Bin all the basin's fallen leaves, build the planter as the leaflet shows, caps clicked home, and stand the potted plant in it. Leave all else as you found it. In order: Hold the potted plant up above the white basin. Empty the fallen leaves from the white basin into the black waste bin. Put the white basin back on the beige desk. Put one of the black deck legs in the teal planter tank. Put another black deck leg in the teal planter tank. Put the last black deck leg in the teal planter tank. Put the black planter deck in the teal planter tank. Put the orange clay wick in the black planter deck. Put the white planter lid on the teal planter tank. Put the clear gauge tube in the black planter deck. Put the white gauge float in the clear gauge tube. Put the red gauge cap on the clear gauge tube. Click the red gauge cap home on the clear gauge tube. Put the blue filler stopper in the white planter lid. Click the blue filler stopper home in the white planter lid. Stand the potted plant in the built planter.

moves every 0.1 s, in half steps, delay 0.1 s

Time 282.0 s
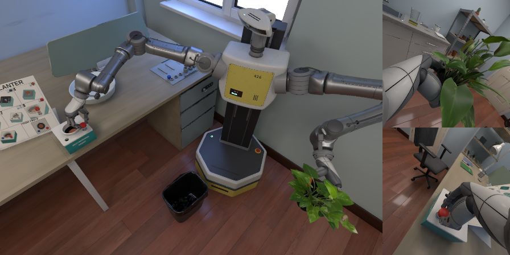C549 R367700431500600500430500428021t515530634i526568635m507567635r489547560e431639525 L607671326430543444438500578071t512492634i525400637m508408635r489453560e701618399

Lt494484499
Ri500501500m500501500 Lt494484499
Rt500499500i500501500m500501500 Lt494484499
Rt500498500i500502500m500503500 Lt494484499
Rt499494500i500508500m500509500r500499503 Lt494484498
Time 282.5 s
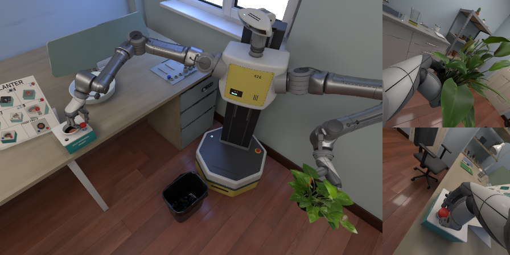C549 R367700431500600500430500428025t515528634i526570635m507569635r489547560e431639525 L607671326430543444438500578071t512492634i525400637m508408635r489453560e701618399

Rt499493500i500510500m500511500r500499505 Lt494484498
Rt499495500i500508500m500508500r500499506 Lt494484498
Rt500499500i500503500r500499506 Lt494484499
Rr500499505 Lt494484499
Rr500498504 Lt494484499
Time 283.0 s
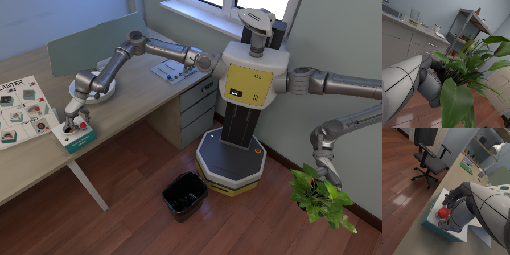C549 R367700431500600500430500428042t514521634i526580635m507580635r489545566e431639525 L607671326430543444438500578071t512492633i525400637m508408635r489453560e701618399

Rr500498503 Lt494484499
Rr500499502 Lt494484499
R502498501 Lt494484499
R502496501 Lt494484499
R502486501 Lt494484498
R502474501 Lt494484498
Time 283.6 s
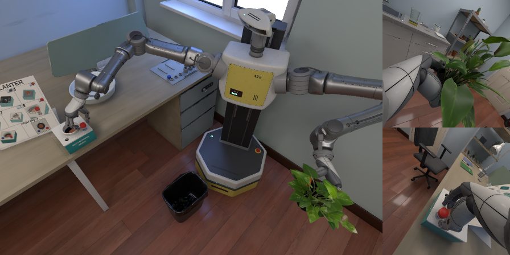C549 R367699431500600500430500428041t514522634i526579635m507580635r489543571e431639525 L607671326430543444438500578071t512492634i525400637m508408635r489453560e701618399

R504470502 Lt494484498
R503474504 Lt494484499
R503482504 Lt494484499
Lt494484499
Lt494484499
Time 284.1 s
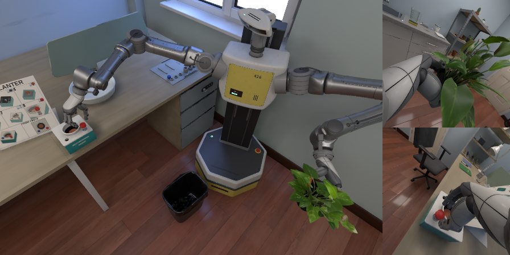C549 R367694432500600500430500428041t514522634i526579635m507580635r489543571e432637525 L607671326430543444438500578071t512492634i525400637m508408635r489453560e701618399

Lt494484499
R502498501 Lt494484499
Lt494484499
Lt494484499
Lt494484498
Rt500501500i500498500m500498500 Lt494484498
Rt501505500i500495500m500495500 Lt494484498
R502498501i500495500m500495500 Lt494484499
Rt501504500i500495500m500495500 Lt494484499
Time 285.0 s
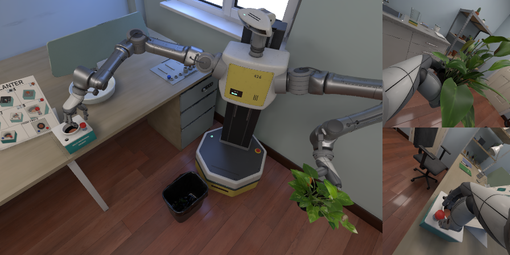C549 R367694431500600500430500428036t514525634i526576635m507577635r489543571e432637525 L607671326430543444438500578071t512492633i525400637m508408635r489453560e701618399

Rt501504500i500495500m500495500 Lt494484499
Ri500495500m500495500 Lt494484499
Rt501504500i500495500m500495500 Lt494484499
Rt501504500i500495500m500495500 Lt494484499
Rt501504500i500495500m500495500 Lt494484499
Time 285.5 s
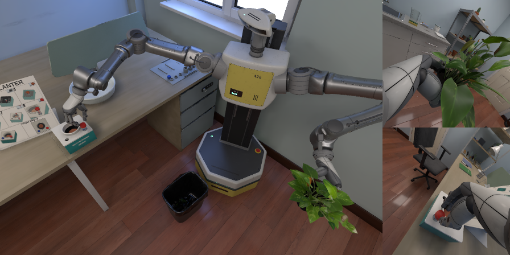C549 R367694431500600500430500428023t515530634i526569636m507569635r489543571e431638525 L607671326430543444438500578071t512492634i525400637m508408635r489453560e701618399

Rt501504500i500494500m500495500 Lt494484498
Rt501504500i500494500m500494500 Lt494484498
Rt501504500i500494500m500494500 Lt494484498
Rt501504501i500494500m500494500 Lt494484499
Rt501504501i500494500m500494500 Lt494484499
